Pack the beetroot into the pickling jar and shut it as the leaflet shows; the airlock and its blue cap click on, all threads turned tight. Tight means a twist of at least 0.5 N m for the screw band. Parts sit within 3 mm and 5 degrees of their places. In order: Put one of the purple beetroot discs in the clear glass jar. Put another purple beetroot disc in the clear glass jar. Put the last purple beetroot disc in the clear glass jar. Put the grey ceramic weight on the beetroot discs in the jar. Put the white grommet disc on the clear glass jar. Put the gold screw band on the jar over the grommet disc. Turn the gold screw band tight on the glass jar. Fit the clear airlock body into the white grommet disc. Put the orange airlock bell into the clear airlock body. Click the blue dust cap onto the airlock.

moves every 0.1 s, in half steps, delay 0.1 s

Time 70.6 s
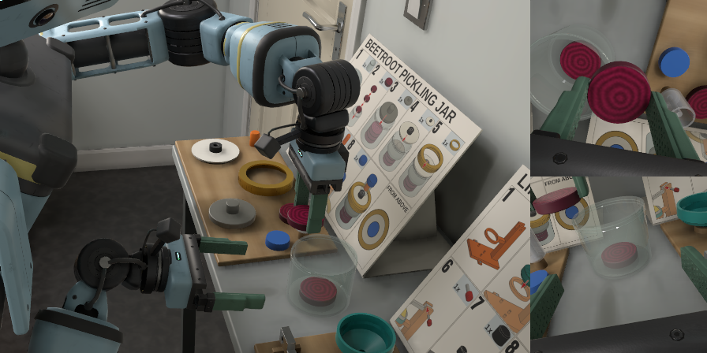C531 R508656443596517524524500403110e437689368 L528643458499600500476499597054e477592516

L524502463
L514502484
hold
L500500500
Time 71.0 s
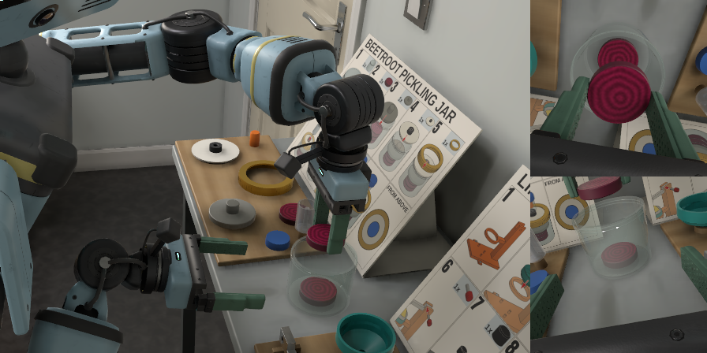C531 R508656443596517524524500403110e437689368 L534643449500600500476500597054e480593503

hold
L500502500
L500516500
L502532499
L503546501
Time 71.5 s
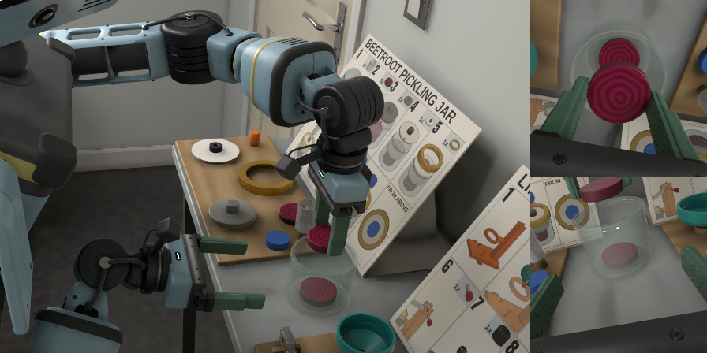C531 R508656443596517524524500403110e437689368 L534645449500600500476500597054e480594503

L500552500
L498554501
L498554501
L500548500
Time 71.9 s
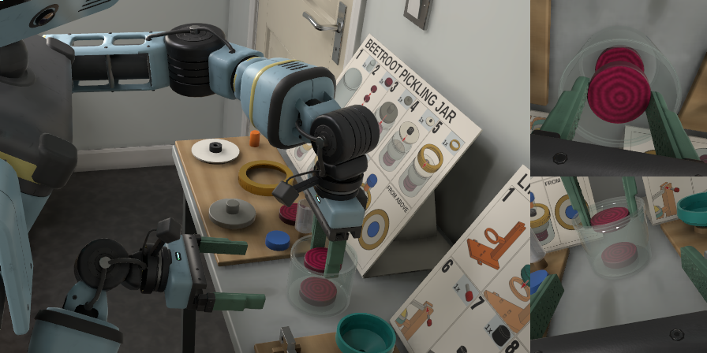C531 R508656443596517524524500403110e437689368 L534656449500600500476500597054e480600504

L502538499
L500528500
L500520500
L500510500
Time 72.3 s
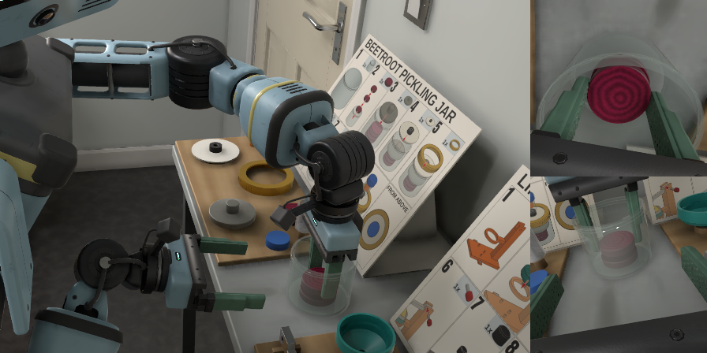C531 R508656443596517524524500403110e437689368 L534665449500600500476500597054e481604504

hold
hold
L500500500500500500510
L500500500500500500505
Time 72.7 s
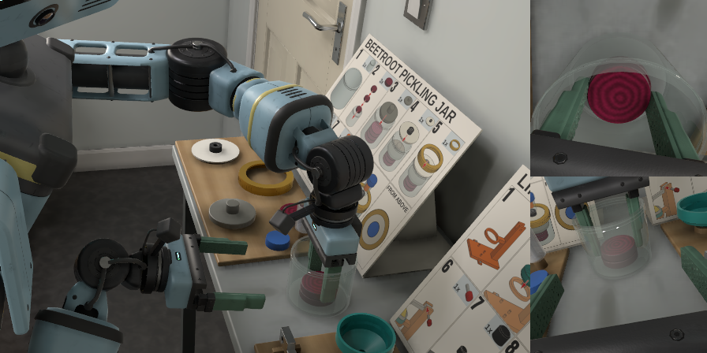C531 R508656443596517524524500403110e437689368 L534666449500600500476500597054e481605504

L500498500
L500488500
L500472500
L500454500
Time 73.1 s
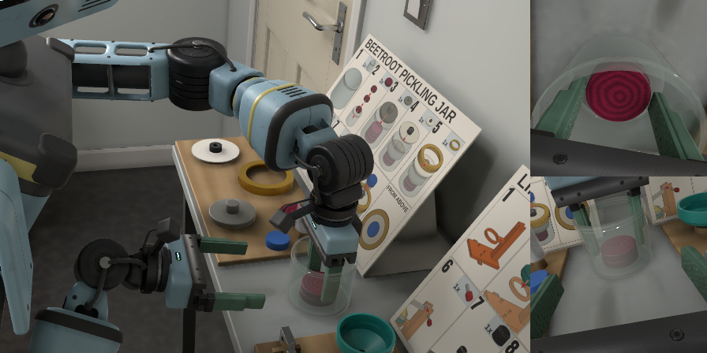C531 R508656443596517524524500403110e437689368 L534665449500600500476500597059e481605504

L500438500
L500428500
L499424503
L499422513
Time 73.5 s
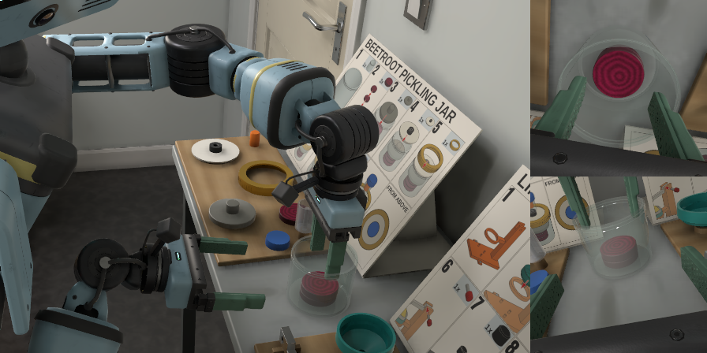C531 R508656443596517524524500403110e437689368 L534652449500600500476500597059e480598504

L497424528500498500513
L494440549500484500500
L489460567500472500500e485472558
L486480585500466500500e478480576
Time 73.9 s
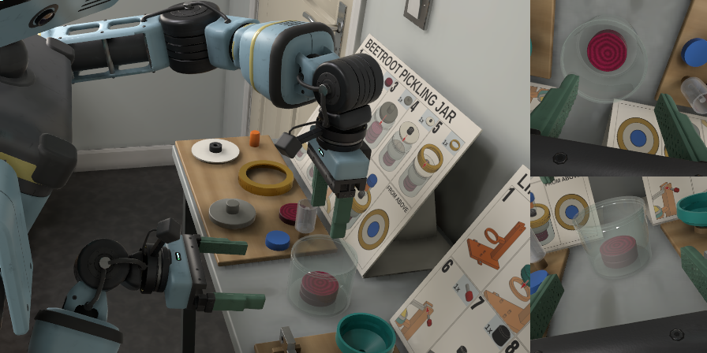C531 R508656443596517524524500403110e437689368 L533637455500600500471500596072e478590509

L485492598500464500500
L484498604498464501500
L484502604499464503500
L486510595501462502500
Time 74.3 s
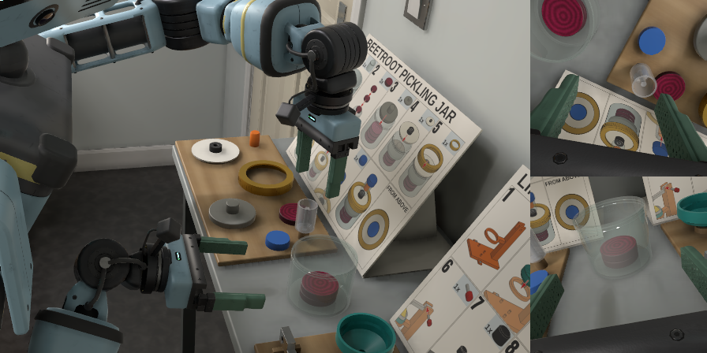C531 R508656443596517524524500403110e437689368 L530634475501600500447500585072e473588527

L487522587500464500500
L490544573500474500500
L491566556501482502500
L494582535
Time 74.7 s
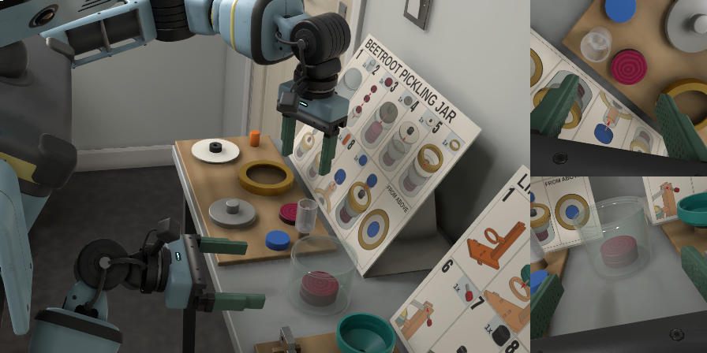C531 R508656443596517524524500403110e437689368 L527639495500600500427501569072e466591541

L498588516500498500500e494536516
L499570506
L500544500
L499522498
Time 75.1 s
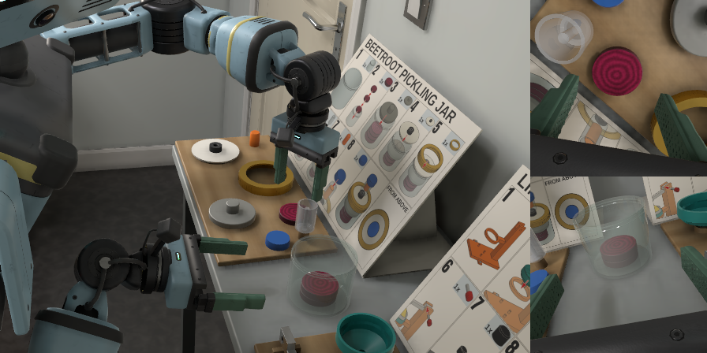C531 R508656443596517524524500403110e437689368 L527656500500600500424500565072e464598545

hold
L500500500
hold
L500502500
L502516499
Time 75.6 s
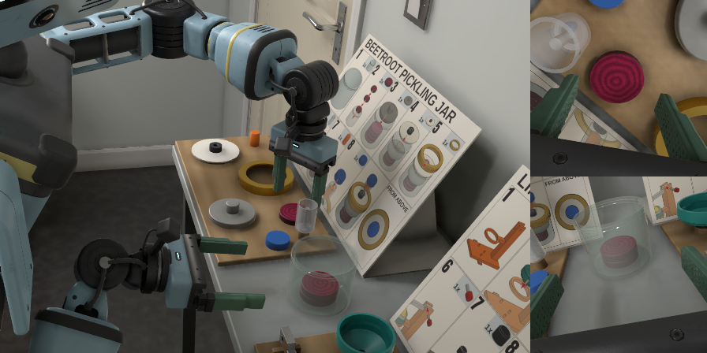C531 R508656443596517524524500403110e437689368 L527659499500600500424500566072e464600545

L502532499
L502538499
L502534499
L500522500
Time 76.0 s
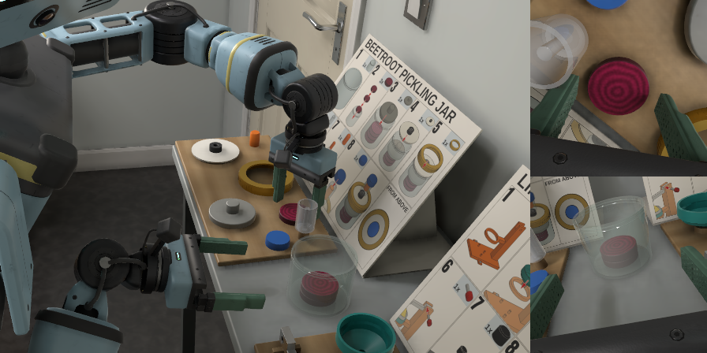C531 R508656443596517524524500403110e437689368 L527666499500600500424500566072e465603545

L500510500
L500504500
L500502500
hold
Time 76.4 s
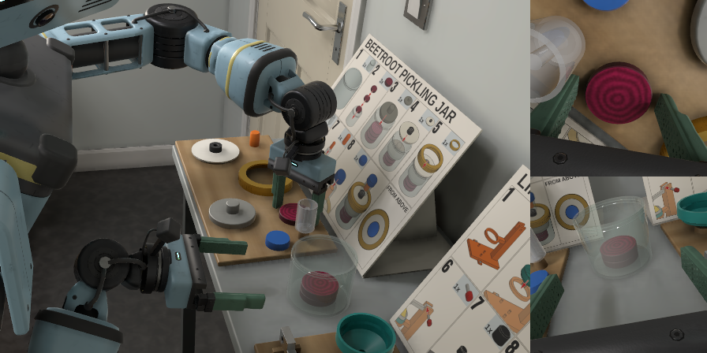C531 R508656443596517524524500403110e437689368 L527668499500600500424500566072e465604545

L500498500500500500480
hold
hold
hold
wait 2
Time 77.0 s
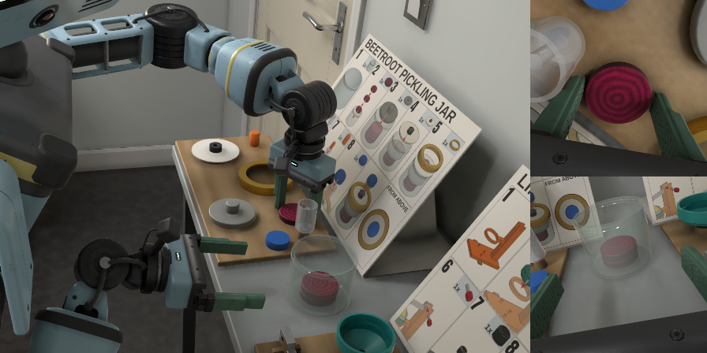C531 R508656443596517524524500403110e437689368 L527668499500600500424500566057e465604545

hold
hold
hold
L500500500500500500497
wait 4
L500482500
L500462500
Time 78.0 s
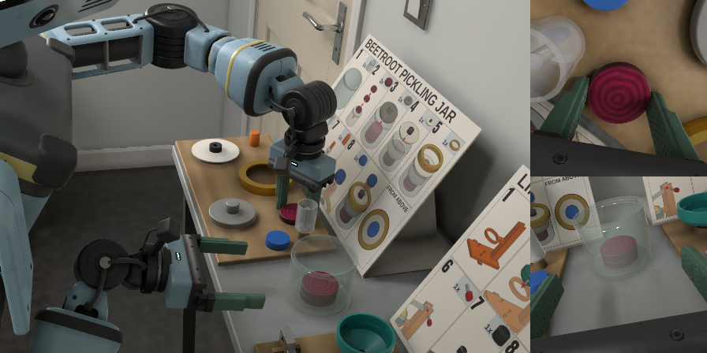C531 R508656443596517524524500403110e437689368 L527668499500600500424500566054e465604545

L500434500
L501416497
L502404489
L504410476500504500500e509452480
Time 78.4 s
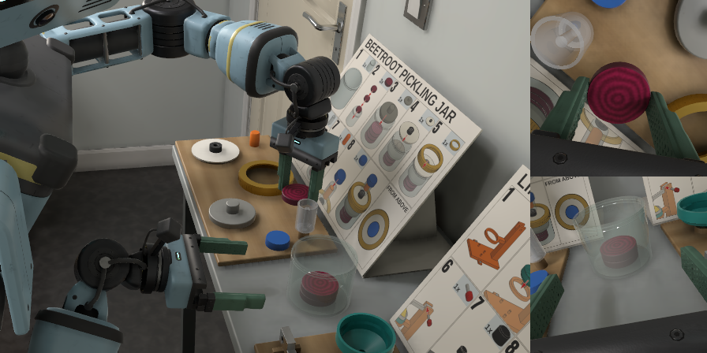C531 R508656443596517524524500403110e437689368 L527655499500600500424500566054e465598545

L506436458500516500500e514464470
L509464444500530500500e523480459
L511488429501536502500e530492447
L513496420500536500500
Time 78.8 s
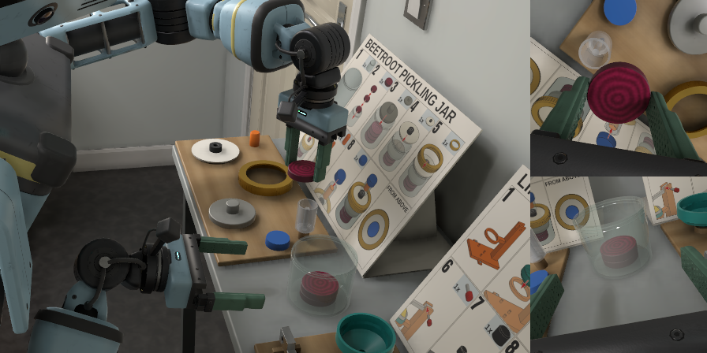C531 R508656443596517524524500403110e437689368 L528640491500600500433500574054e468591538

L512498416500536500500
L512500416500536500500
L512502416500536500500
L512506419499534498500
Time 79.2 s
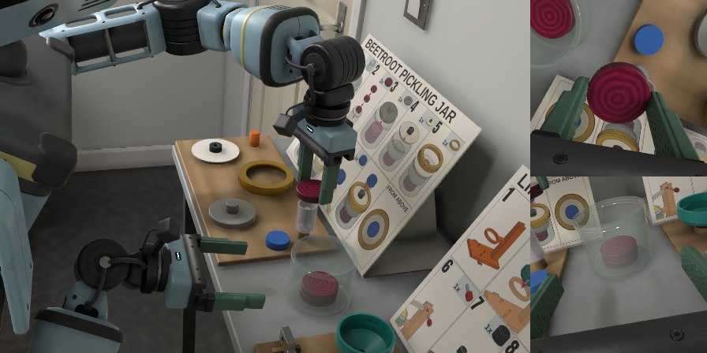C531 R508656443596517524524500403110e437689368 L531640472500600500456500590054e474591525

L512510419499526498500
L511514421500516500500
L509514437500508500500
L506512458
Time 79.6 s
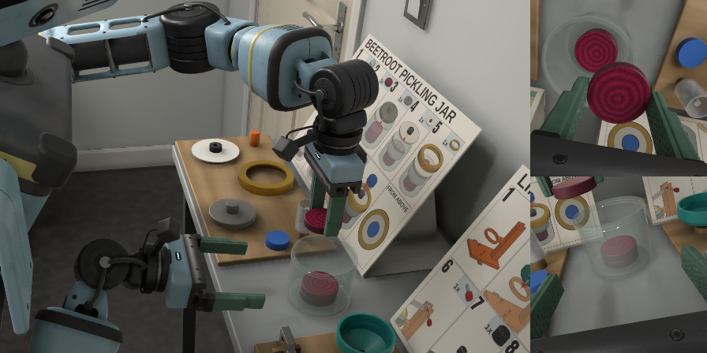C531 R508656443596517524524500403110e437689368 L533642455500600500475500597054e479593509

L504508481
hold
L500500500
hold
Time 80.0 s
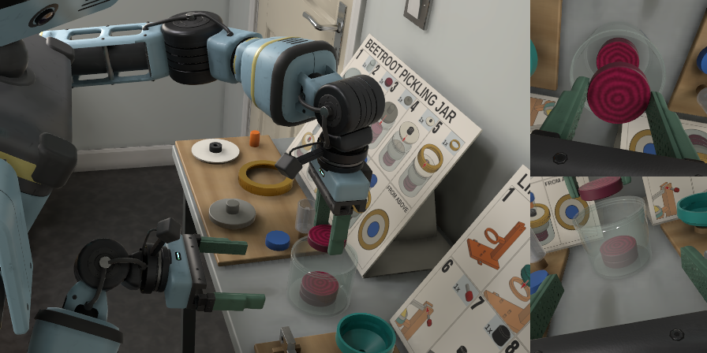C531 R508656443596517524524500403110e437689368 L534644449500600500476500597054e480594503

L500502500
L500514500
L499528498
L499540498
L500546500
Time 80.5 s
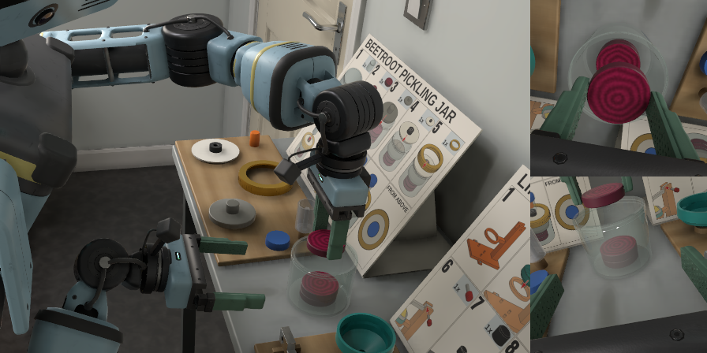C531 R508656443596517524524500403110e437689368 L534647449500600500476500597054e480595504

L500550500
L500548500
L500540500
L501530502
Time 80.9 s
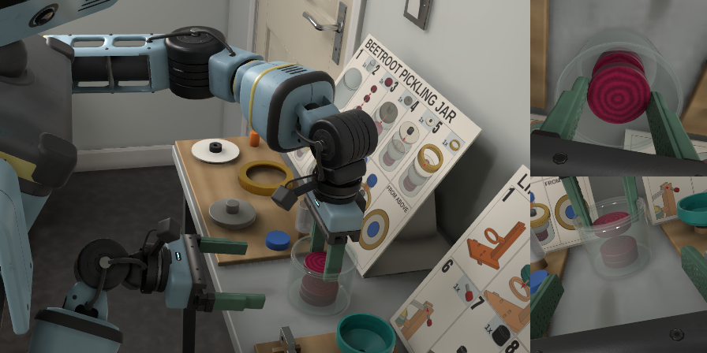C531 R508656443596517524524500403110e437689368 L534657449500600500476500597054e480601504

L500522500
L500516500
L500508500
hold
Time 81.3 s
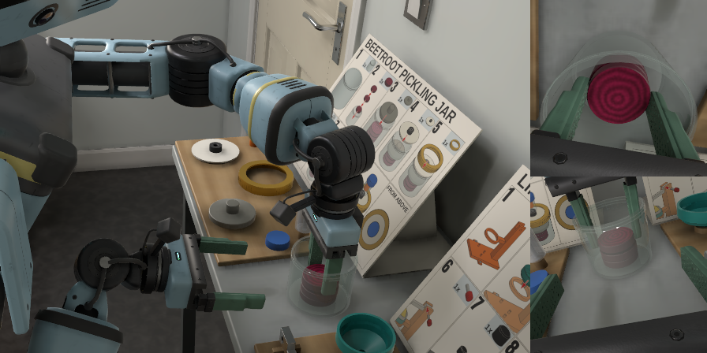C531 R508656443596517524524500403110e437689368 L534663449500600500476500597054e481604504

hold
L500500500500500500504
hold
L500498500
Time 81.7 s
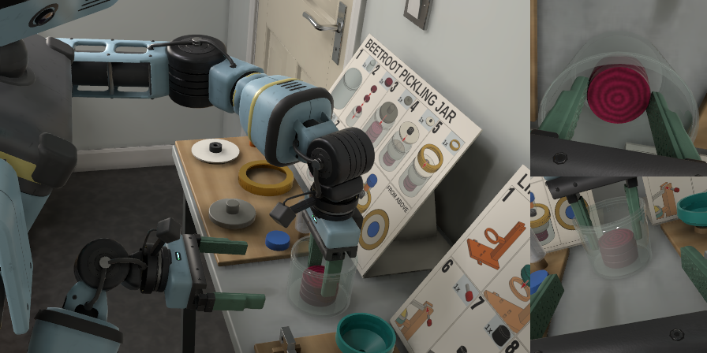C531 R508656443596517524524500403110e437689368 L534663449500600500476500597058e481604504

L500488500
L500474500
L500456500
L498440501500500500488
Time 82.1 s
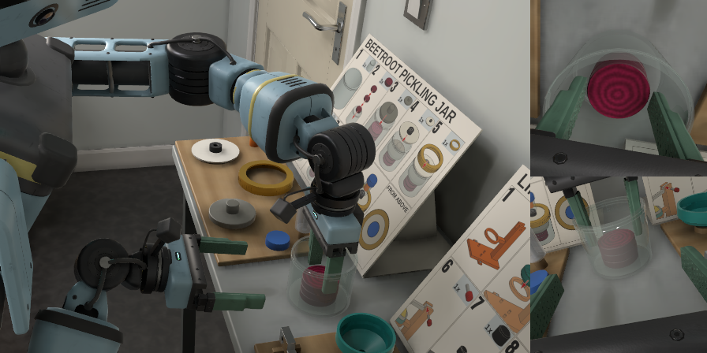C531 R508656443596517524524500403110e437689368 L534660449500600500476500597058e481603504

L494432506
L488434515e493460519
L471462543e488470555
L449494569
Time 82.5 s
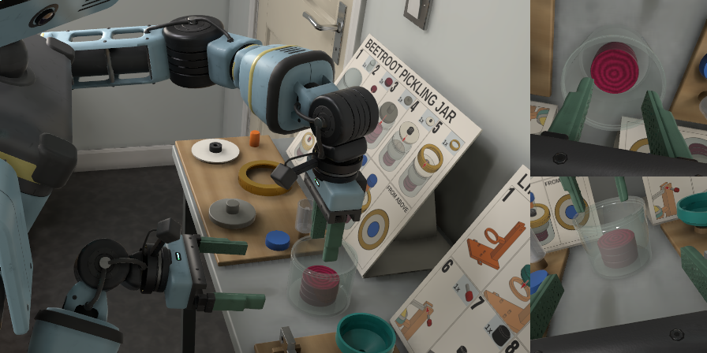C531 R508656443596517524524500403110e437689368 L533646450500600500476500597046e480595506

L441512581
L439516582
L436518582
L436518582
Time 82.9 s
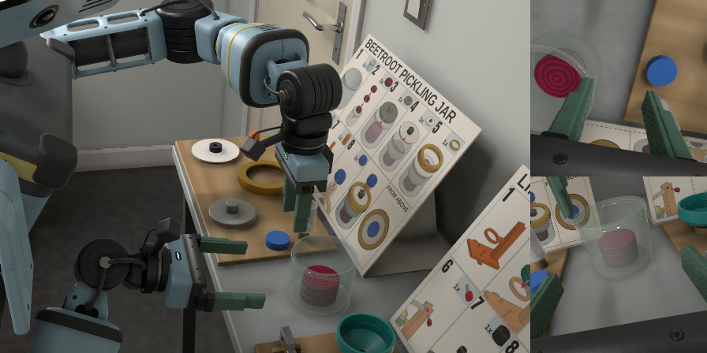C531 R508656443596517524524500403110e437689368 L521647467501600500476500597046e474594528

L439520582
L439522582e442506583
L441524579
L448522570
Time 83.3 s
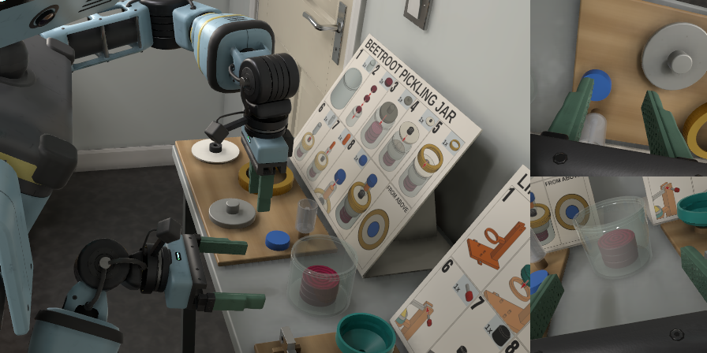C531 R508656443596517524524500403110e437689368 L508651485501600500476500597046e462596547

L460518552
L474510534
L486506516
hold
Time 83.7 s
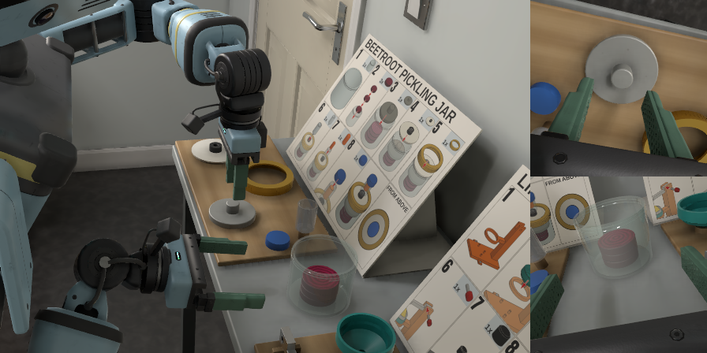C531 R508656443596517524524500403110e437689368 L499654497501600500476500597046e452598558

hold
hold
L502510499
L503522498
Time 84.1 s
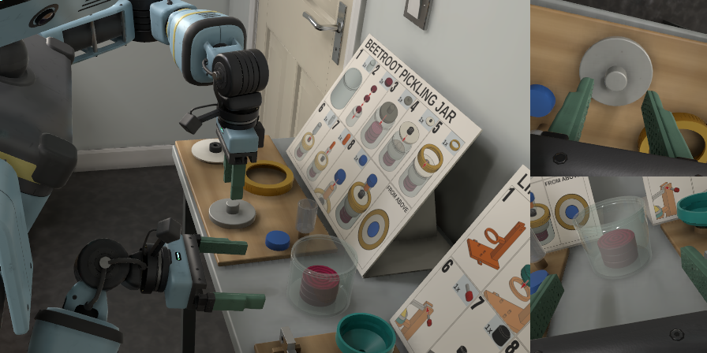C531 R508656443596517524524500403110e437689368 L498655497500600500476500597046e452598559

L503532498
L502536499
L500532500
L500526500
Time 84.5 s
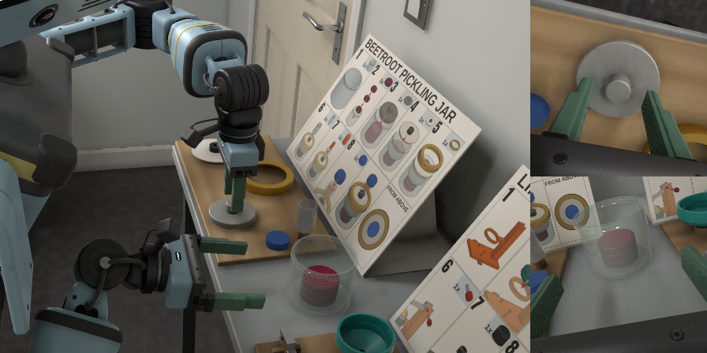C531 R508656443596517524524500403110e437689368 L499662497500600500476500597046e452601558

L500514500
L499508498
hold
hold
